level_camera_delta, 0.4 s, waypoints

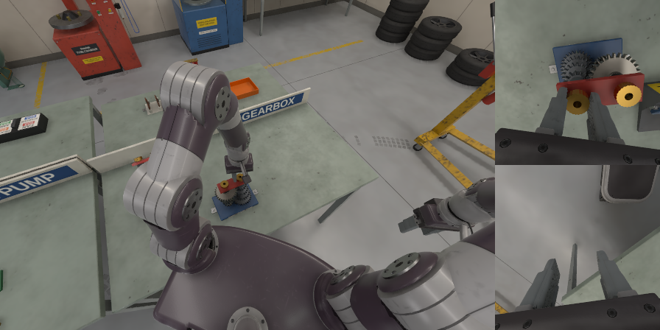R 493 579 158, 1 100 0, -99 1 10, 54. L -30 660 378, 0 100 0, -99 0 -13, 30. Base. Camera 1689, 0 83 55, 100 0 0

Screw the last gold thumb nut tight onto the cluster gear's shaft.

R500500500 L500500500500605500471 B500500500
